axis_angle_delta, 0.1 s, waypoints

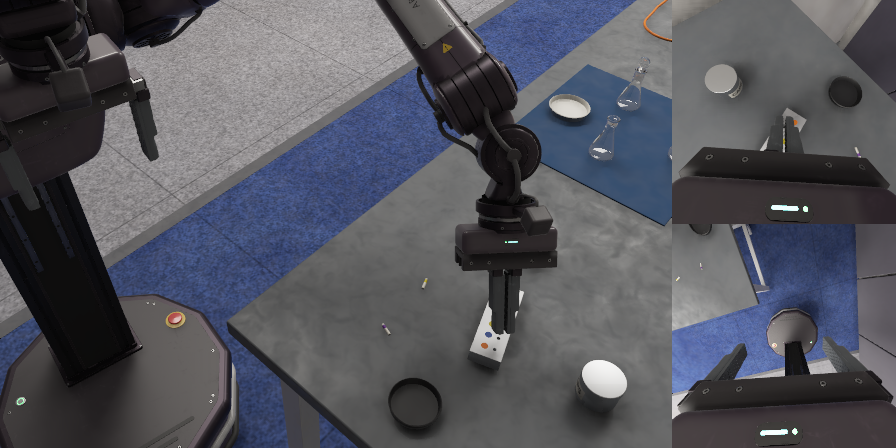R 373 51 294, 0 0 -100, 0 -100 0, 110. L 640 404 55, 48 -31 -82, -54 -84 0, 3. Camera 896 -31 715, -56 40 -72, 58 81 0

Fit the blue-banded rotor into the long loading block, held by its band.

right position: 0.0 0.0 0.0; rotation: 0.56 -0.82 0.12 0.1
left position: 0.1 0.0 -0.6; rotation: -0.36 0.04 0.93 0.6; gripper: 0.0
